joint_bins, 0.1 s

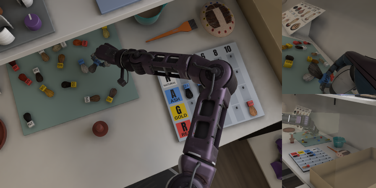R joints 87 55 -117 95 12 -4 89, 575 -164 75, 24 35 -90, 84 39 38, 8, tips 13 25 104, 13 53 105, 6 37 53, -9 35 47, -18 35 43. Torso joints 596. Base. Camera 177 -104 1130, 20 -12 -97, -52 -85 0

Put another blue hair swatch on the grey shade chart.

133 138 121 126 120 144 120 0 128 128 128 128 128 128 128 128 128 128 128 128 128 128 128 128 128 128 128
